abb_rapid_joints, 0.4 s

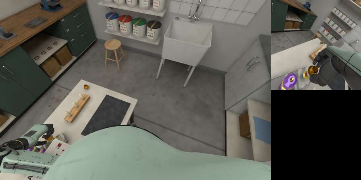R joints -64 21 96 -40 -110 73, 422 413 144, 0 0 -100, 90 -43 0, 36, tips 19 28 149, 31 83 150, 8 84 149, -14 49 76. Torso joints 766. Base. Camera 97 -23 878, 53 -18 -83, -32 -95 0
MoveAbsJ [-63.5,20.5,95.7,-39.9,-110.2,73.0], vmax, fine, tool0;
g_MoveTo 36.0;
Set_thumb [19.2,28.4,148.6];
Set_index [31.1,83.4,150.2];
Set_middle [8.4,83.5,149.5];
Set_ring [-13.6,49.5,76.2];
Set_torso [765.5];
Set_base [0.0,0.0,0.0];

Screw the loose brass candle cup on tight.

MoveAbsJ [-60.0,13.0,106.7,-30.3,-96.2,47.3], vmax, fine, tool0;
g_MoveTo 35.9;
Set_thumb [19.2,27.9,148.6];
Set_index [31.1,83.5,150.2];
Set_middle [8.4,83.7,149.5];
Set_ring [-13.6,48.5,79.2];
Set_base [-0.1,0.0,0.0];
